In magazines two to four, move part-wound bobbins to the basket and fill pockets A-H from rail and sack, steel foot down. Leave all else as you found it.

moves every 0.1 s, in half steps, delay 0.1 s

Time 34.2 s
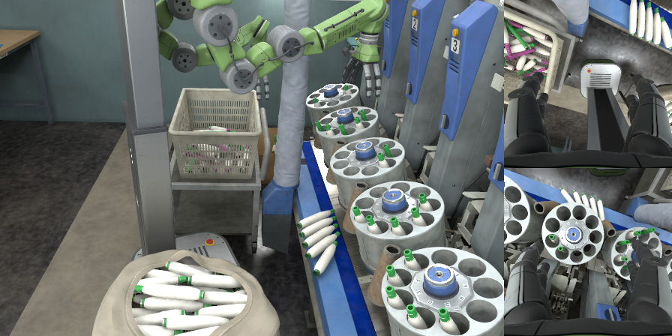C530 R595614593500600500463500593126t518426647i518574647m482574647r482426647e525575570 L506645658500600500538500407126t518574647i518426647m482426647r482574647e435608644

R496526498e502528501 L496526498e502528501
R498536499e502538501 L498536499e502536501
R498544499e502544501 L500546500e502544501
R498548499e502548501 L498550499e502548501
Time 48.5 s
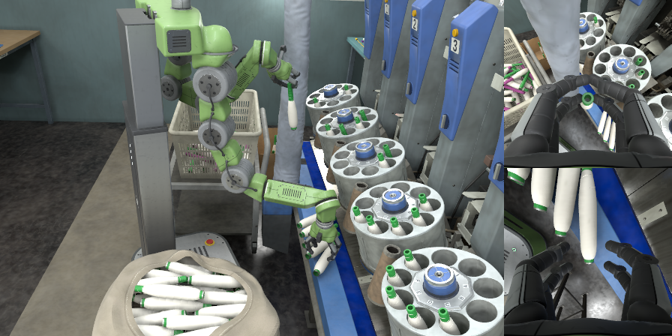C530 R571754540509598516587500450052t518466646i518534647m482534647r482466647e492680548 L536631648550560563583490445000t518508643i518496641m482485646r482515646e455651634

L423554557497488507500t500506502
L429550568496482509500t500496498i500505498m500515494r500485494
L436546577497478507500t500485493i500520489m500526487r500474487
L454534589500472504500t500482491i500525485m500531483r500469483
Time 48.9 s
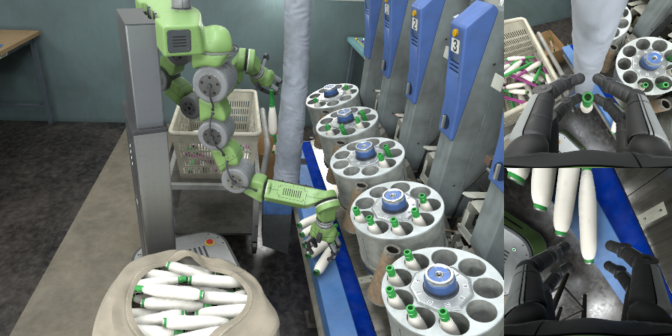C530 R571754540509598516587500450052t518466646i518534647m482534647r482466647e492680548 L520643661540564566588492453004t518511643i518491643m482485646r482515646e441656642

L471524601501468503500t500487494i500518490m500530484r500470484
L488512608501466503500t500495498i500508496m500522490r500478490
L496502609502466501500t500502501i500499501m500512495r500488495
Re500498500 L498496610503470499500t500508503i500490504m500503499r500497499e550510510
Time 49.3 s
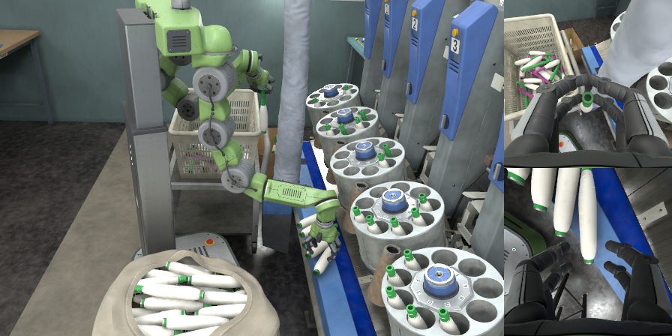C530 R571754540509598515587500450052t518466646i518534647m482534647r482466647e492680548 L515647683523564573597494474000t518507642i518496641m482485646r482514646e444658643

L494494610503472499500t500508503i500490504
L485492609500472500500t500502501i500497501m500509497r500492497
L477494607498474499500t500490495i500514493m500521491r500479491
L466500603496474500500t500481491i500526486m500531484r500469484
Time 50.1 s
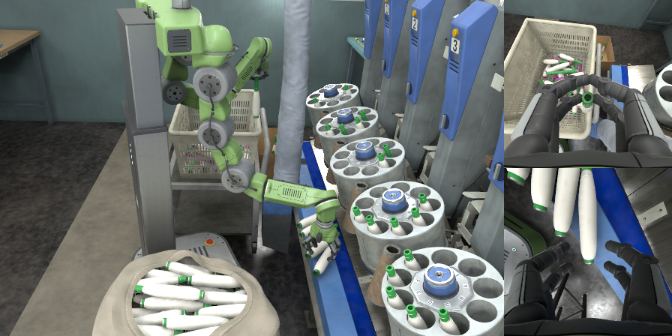C530 R572755540509598515587500450052t518466646i518534647m482534647r482466647e492680548 L503649727492570571599497515000t518507642i518496641m482485646r482514646e458656657

L432562554478474506500t500508503i500489504m500503499r500497499
L436574539477476508500
L440584525476476510500t500496498i500505498m500515494r500485494
L443588511474476511500t500485493i500520490m500527487r500474487
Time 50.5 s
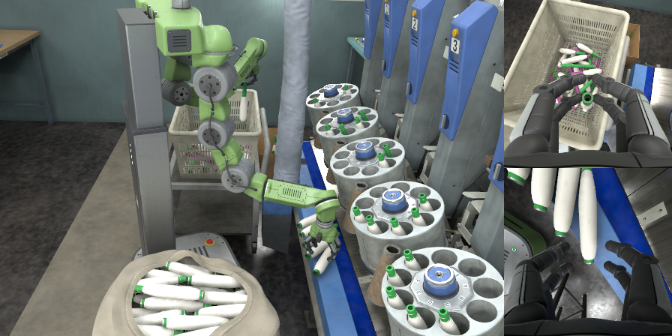C530 R571754540509598515587500450052t518466646i518534647m482534647r482466647e492680548 L489664738475580555594507533011t518514645i518487645m482484646r482515646e456656662

L449592503474476511500t500481491i500526486m500531484r500470484
L456592497474476511500t500487494i500518490m500530484
L462592493475478509500t500495498i500508496m500522490r500478490
L471592492479482509500t500502500i500499500m500512495r500488495
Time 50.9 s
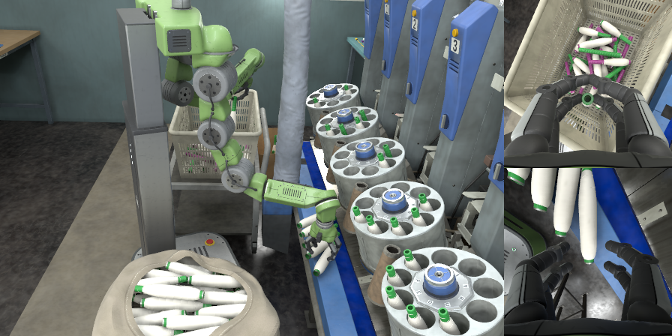C530 R571754540509598515587500450052t518466646i518534647m482534647r482466647e492680548 L478685738460586532585523547000t518506642i518496641m482486646r482514646e455658665

L480586492484486507500t500508503i500490504m500503499r500497499
L490552494490492502500i500490504
L496516498t500502501i500497501m500509497r500492497
Lt500490496i500514494m500521491r500479491
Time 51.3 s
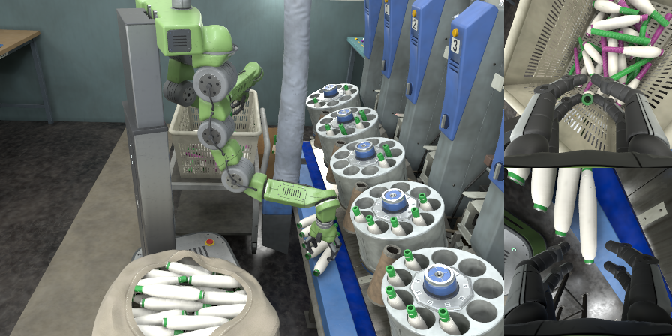C530 R572754540509598515587500450052t518466646i518534647m482534647r482466647e492680548 L475699736454587519580531551010t518513645i518488645m482484646r482515646e455661666

Lt500481491i500526486m500531483r500469484
hold
Lt500491495i500513493m500527486r500474487
Lt500498499i500503499m500518493r500483493
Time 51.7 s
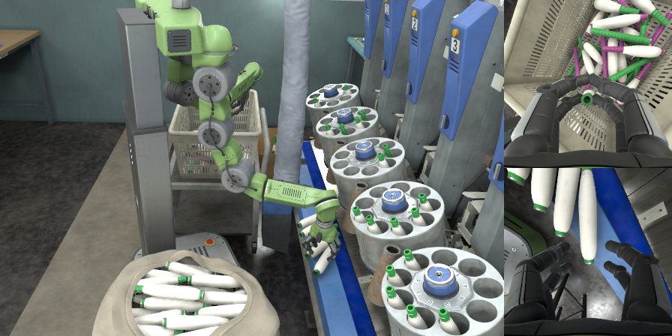C530 R571754540509598515587500450052t518466646i518534647m482534647r482466647e492680548 L475699736454587519580531551000t518507642i518496641m482485646r482514646e455661666

L501498498t500505502i500494503m500508498r500493498
Lt500508503i500489504m500503499r500497500
Lr500497499
L498498499t500496498i500505497m500515493r500486494
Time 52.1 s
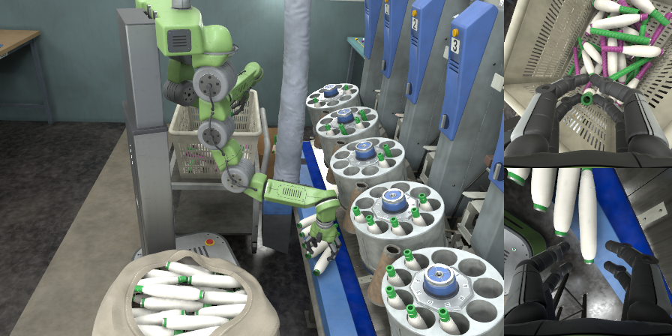C530 R571754540509598515587500450052t518466646i518534647m482534647r482466647e492680548 L475699736454587519580531551007t518512645i518490644m482484647r482515646e455661666

Lt500485493i500520490m500527487r500475487
L492500508t500481491i500526486m500531483r500470484
L472510542t500487493i500518490
L452524575t500495497i500507496m500521490r500479490
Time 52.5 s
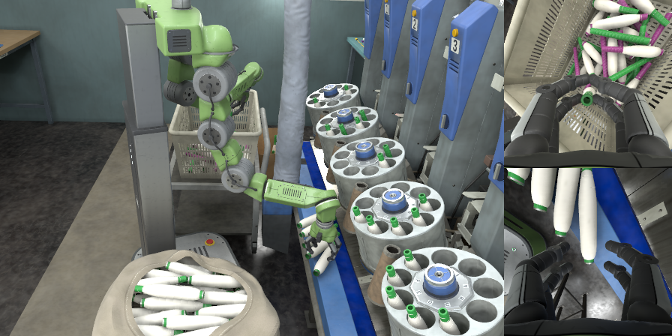C530 R571754540509598515587500450052t518466646i518534647m482534647r482466647e492680548 L474700738454587519580531551000t518507642i518496641m482485646r482514646e455662668

L445538586t500502501i500498502m500512496r500489496
L447548582500502500500t500508503i500489504m500503499r500498499
L449558576i500490504e492504540
L452566569t500501500i500499500m500510496r500491497
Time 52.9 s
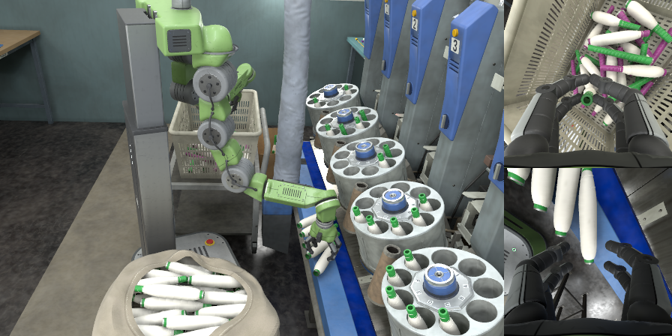C530 R571754540509598515587500450052t518466646i518534647m482534647r482466647e492680548 L463709756454587518580532551004t518511644i518491644m482484647r482515646e455664679

L457576562t500489495i500515493m500522490r500478491
L464582556t500481491i500526486m500531483r500469484
L471586544i500521488
L475582535t500492496i500512494m500525488r500474487
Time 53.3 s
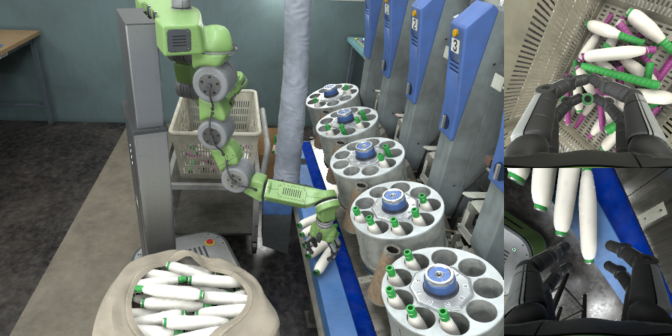C530 R571754540509598515587500450052t518466646i518534647m482534647r482466647e492680548 L454726770453587518580532551000t518507642i518496641m482486645r482515646e454664689

L480574527t500499499i500503499m500515494r500483492
L488560519t500506502i500493503m500505499r500492497
L494534508t500508503i500490504m500501501r500496498
Lm500502500r500495498
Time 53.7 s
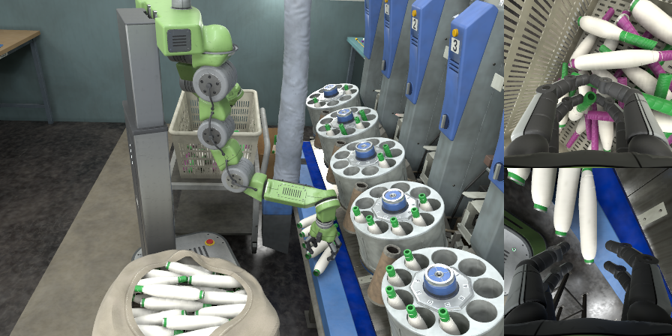C530 R571754540509598515587500450052t518466646i518534647m482534647r482466647e492680548 L450740775453587518580533550000t518509643i518495642m482486645r482517647e455662695

Lt500495498i500506497m500516494r500483493
Lt500484492i500521488m500527486r500471485
Lt500481491i500525486m500530484r500468483
L498500499501500498500t500488493i500517490
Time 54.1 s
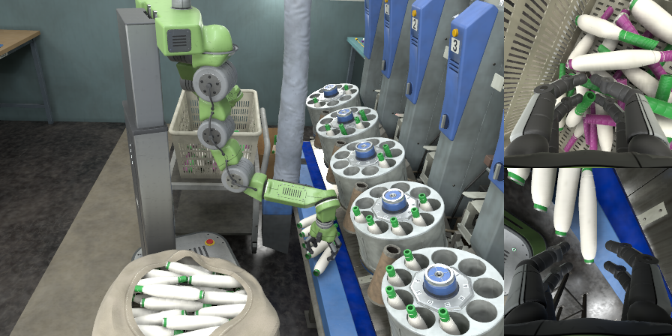C530 R571754540509598515587500450052t518466646i518534647m482534647r482466647e492680548 L450741775454587519580532550000t518507642i518496641m482486645r482516646e454662695

Lt500492496i500511495m500525488r500474487
L501498498t500499499i500504498m500518492r500481491
Lt500511502i500489503m500503498r500496497
Lt500521504i500477506m500490501r500509500
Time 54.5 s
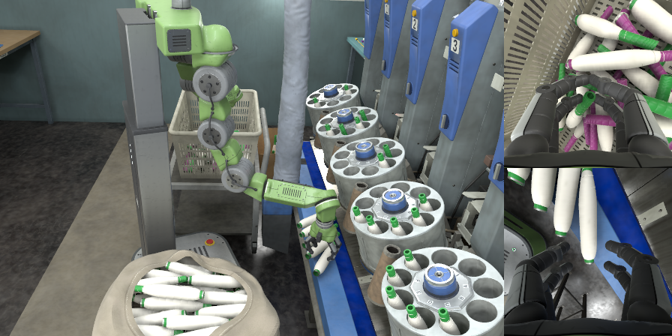C530 R571754540509598515587500450052t518466646i518534647m482534647r482466647e492680548 L450741775454587519581531550000t518508642i518496641m482486645r482516646e454662694

Lt500520504i500476506m500488502r500511501
Lt500512503i500484504m500488502r500511501
L498498499i500494501m500494501r500506501
Lr500502500
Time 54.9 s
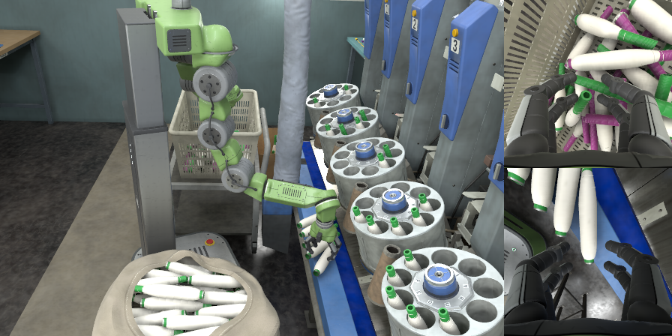C530 R571754540509598515587500450052t518466646i518534647m482534647r482466647e492680548 L451741775455587519581531550039t518528647i518473647m482474647r482526647e454663694

Lt500499500m500501500
Lr500499500
L499494497i500501500
L498456499t500499500
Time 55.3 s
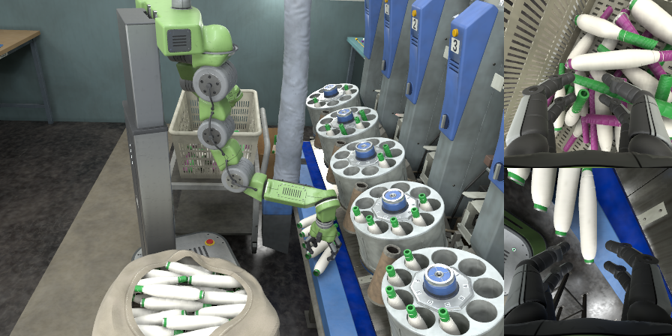C530 R571754540509598515587500450052t518466646i518534647m482534647r482466647e492680548 L450741775455587519581531550039t518528647i518473647m482474647r482526647e454663694

L501414498502500501500t500499500
L512408486514502502500t500499500
L527420472527502503500
L542430455534504501500
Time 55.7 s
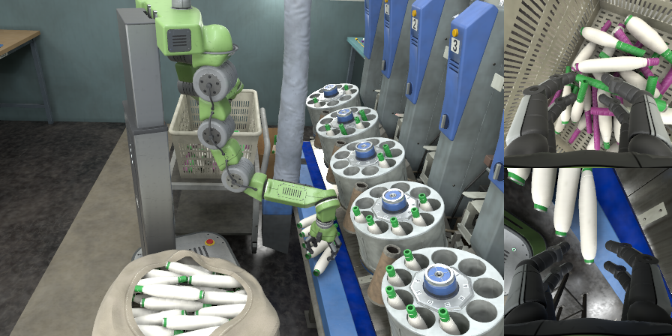C530 R571754540509598515587500450052t518466646i518534647m482534647r482466647e492680548 L452725774455585526581527552037t518526647i518473647m482474647r482526647e453667683

L553434444536506502500
L560440434534506501500
L564444429532506500500
L565452425529506499500
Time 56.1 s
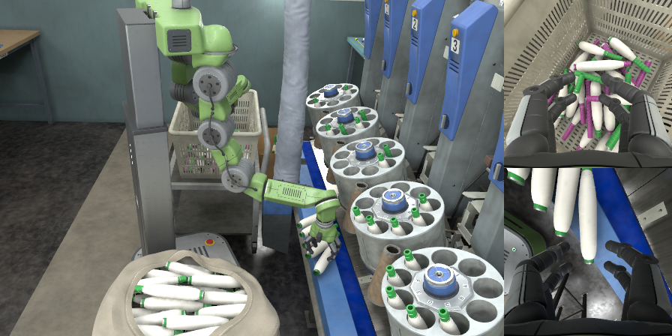C530 R571754540509598515587500450052t518466646i518534647m482534647r482466647e492680548 L464711762456575550584513553037t518526647i518473647m482474647r482526647e450673664

L566458423526508495500
L565460421524508495500
L565462421521510496500
L564466418518512494500
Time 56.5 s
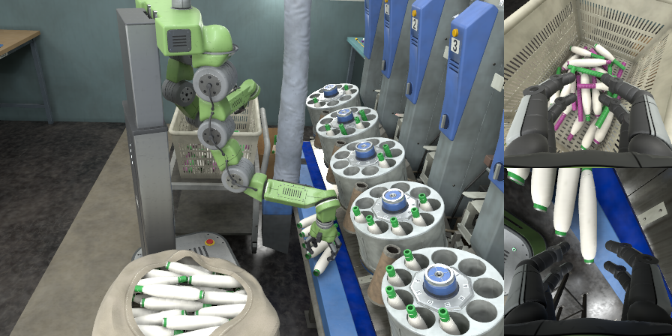C530 R571754540509598515587500450052t518466646i518534647m482534647r482466647e492680548 L479701745462565566587501549037t518526647i518473647m482474647r482526647e446674652

L561470415516512493500
L560470412516514492500
L557472413515514491500
L554472412512516492500
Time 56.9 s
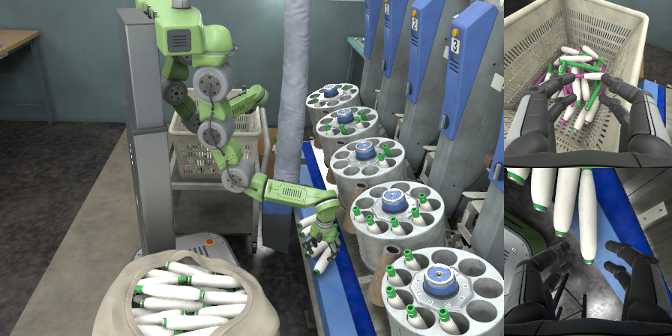C530 R571755540509598515587500450052t518466646i518534647m482534647r482466647e492680548 L493694727473558577591490539037t518526647i518473647m482474647r482526647e441674646

L551472408510518491500
L548472405508520490500
L546470404508522490500
L543470405506522492500
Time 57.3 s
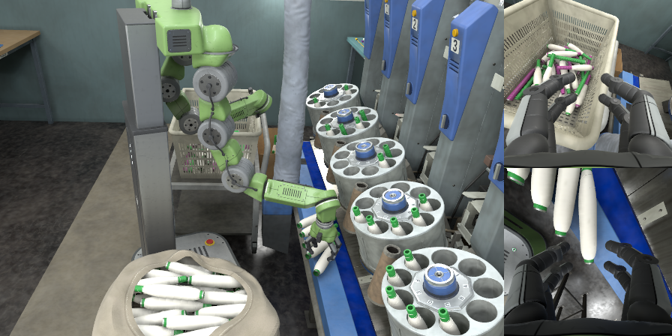C530 R571755540509598515587500450052t518466646i518534647m482534647r482466647e492680548 L504688707488553584595481525037t518526647i518473647m482474647r482526647e437674644

L543470407504524491500
L544470408502526490500
L547468407499526491500
L552466411499526493500
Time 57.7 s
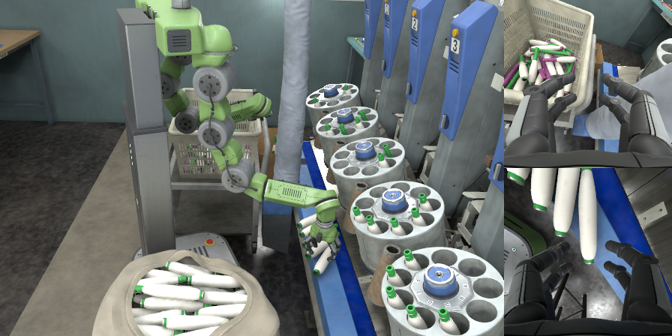C530 R571755540509598515587500450052t518466646i518534647m482534647r482466647e492680548 L515681686508550586596474507037t518526647i518473647m482474647r482526647e438672644

L558466418499526493500
L564462423497526492500
L570462429496526494500
L576460436498526495500
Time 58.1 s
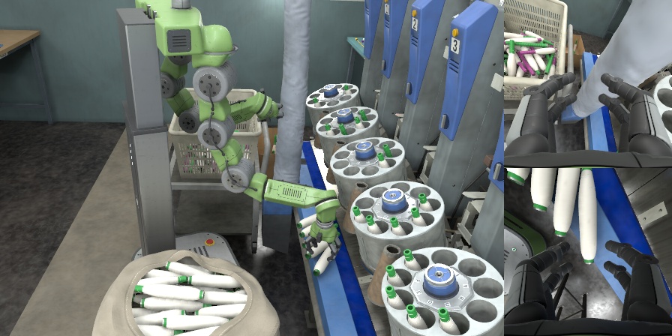C530 R572755540509598515587500450052t518466646i518534647m482534647r482466647e492680548 L528673668526551582594469489037t518526647i518473647m482474647r482526647e446671640

L580456442498526495500
L584454448498524495500
L586456453498524495500
L587456456497524497500
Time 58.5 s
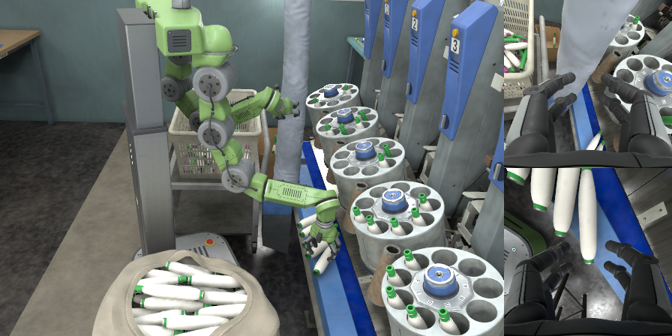C530 R572755540509598515587500450052t518466646i518534647m482534647r482466647e492680548 L547664656542550576590466473037t518526647i518473647m482474647r482526647e459667634

L588456459497524497500
L591458462495524496500
L593464463494524498500
L597472464494528500500
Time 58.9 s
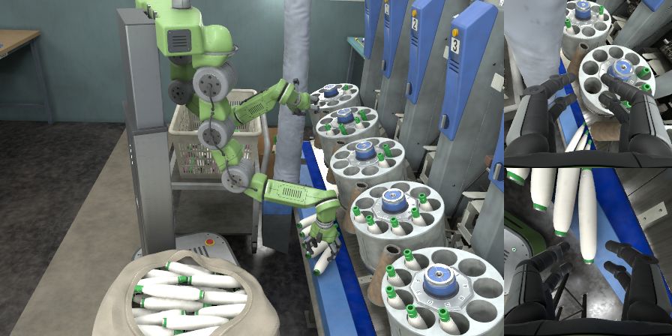C530 R572755540509598515587500450052t518466646i518534647m482534647r482466647e492680548 L567656647554552566584464460037t518526647i518473647m482474647r482526647e473661629

L598482467496530500500
L588512476496526500500
L571542484494522500500
L542536492496516498500
